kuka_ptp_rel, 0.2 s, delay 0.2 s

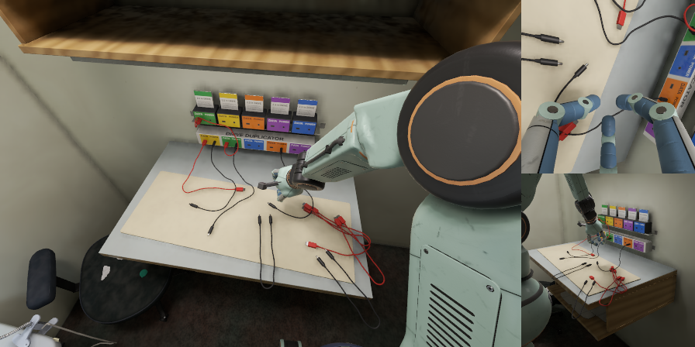R joints -22 24 121 -65 -1 94, 492 212 967, 45 23 -86, 89 -19 42, 23, tips 0 -20 147, 17 10 147, -16 10 147. Torso joints 306. Base. Head 8 50. Camera 46 221 1555, 64 9 -77, 14 -99 0

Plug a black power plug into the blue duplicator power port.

PTP_REL {A1 -1.28, A2 0.06, A3 -0.30, A4 10.35, A5 2.53, A6 -17.39}
GRIP(23.3)
